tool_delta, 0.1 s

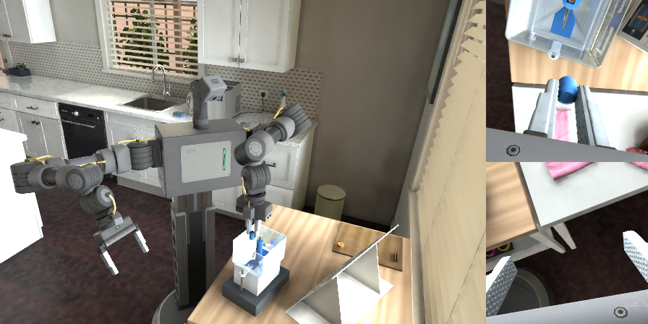R -321 733 834, 49 82 -31, -53 0 -85, 110. L 60 688 934, 1 100 0, 85 0 -53, 19. Base. Camera 1016, 2 42 91, 100 -4 0

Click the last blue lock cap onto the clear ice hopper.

R500500500 L480492544501499490481 B500500500
